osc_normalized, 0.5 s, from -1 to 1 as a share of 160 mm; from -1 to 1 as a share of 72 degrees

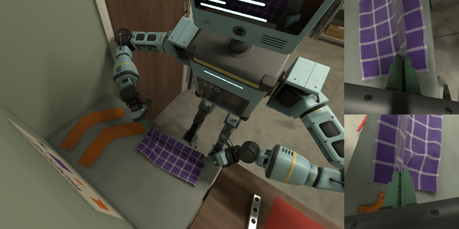R 391 -233 855, 19 66 -72, 77 36 53, 2. L 354 97 854, 30 -62 -73, -83 21 -52, 2. Base. Camera 694 129 1617, -48 -34 -81, -59 81 2

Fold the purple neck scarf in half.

[0.100, 0.010, 0.094, -0.009, 0.013, -0.014, 1.00, 0.107, 0.014, 0.087, 0.002, 0.022, 0.007, 1.00, 0.000, 0.000, 0.000]
